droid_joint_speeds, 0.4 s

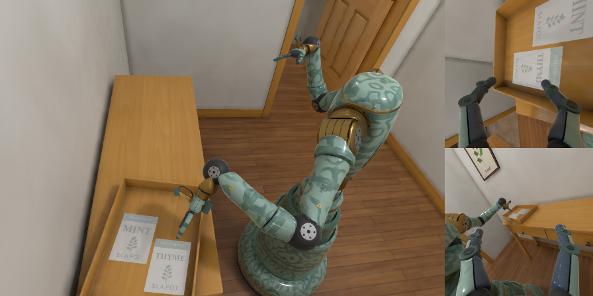R joints 34 22 13 123 107 -89 85, 343 -106 286, 11 99 -7, 92 -13 -36, 83, tips 0 -50 96, 0 49 97. L joints -25 61 42 110 20 -99 103, 251 567 117, 1 73 -68, 41 -62 -67, 54, tips 0 33 97, 0 -32 97. Torso joints 329. Camera 34 823 779, 33 -61 -72, -80 -58 12

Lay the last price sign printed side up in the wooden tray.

[-0.01, 0.00, 0.00, -0.01, 0.00, 0.00, -0.01, 0.00, 0.000, 0.000, 0.000, 0.000, 0.000, 0.000, -0.12, -0.07, 0.31, 0.02, 0.04, -0.01, -0.21, 0.34, 0.000, 0.000, 0.000, 0.000, 0.000, 0.000, 0.003]
